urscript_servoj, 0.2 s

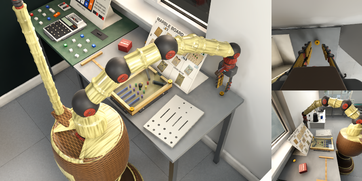R joints 22 50 18 52 0 60 -18, 752 -293 74, -1 1 -100, -7 -100 -1, 41. Torso joints 162. Camera -386 -840 1499, 42 48 -77, 71 -70 -5
servoj([0.3886, 0.8801, 0.3150, 0.9012, 0.0070, 1.0485, -0.3171])
rq_move(176)
set_torso([0.162])

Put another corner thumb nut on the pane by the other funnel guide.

servoj([0.3880, 0.9081, 0.3233, 0.8894, 0.0038, 1.0135, -0.3336])
